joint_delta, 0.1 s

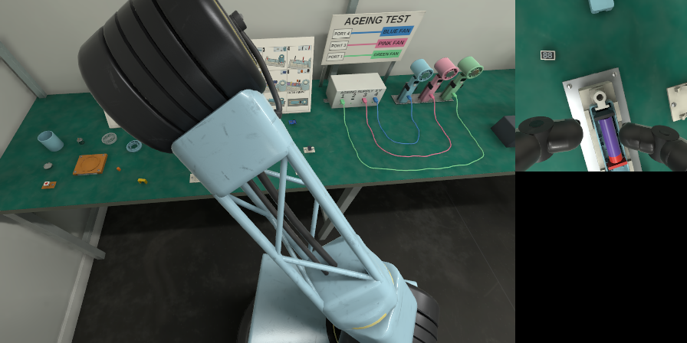R joints -73 40 -48 112 57 39 -9, 589 415 107, 15 19 -97, 99 -3 15, 30, tips 0 -28 158, 30 124 157, 0 25 160, -30 125 156. Torso joints 458. Camera 9 217 796, 54 10 -83, 18 -98 0

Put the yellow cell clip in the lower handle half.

R447492495522540447593501t500500500i500501500m500500500r500499500
